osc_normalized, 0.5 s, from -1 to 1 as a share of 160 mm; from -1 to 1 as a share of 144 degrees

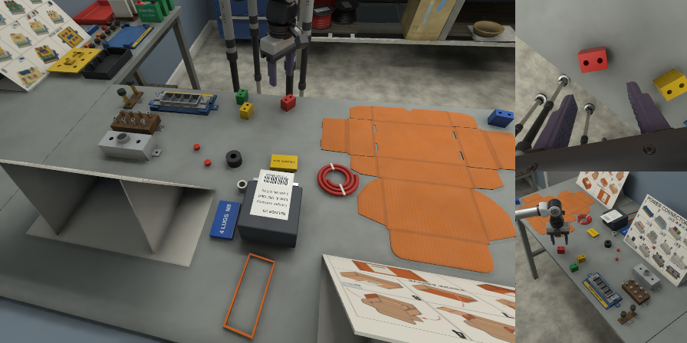R 573 283 103, 0 0 -100, 92 -38 0, 58. Base. Camera 1180 509 524, -51 -29 -81, -40 91 -7

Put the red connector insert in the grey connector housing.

[-0.016, 0.031, -0.151, 0.000, 0.000, -0.005, -0.05, 0.000, 0.000, 0.000]
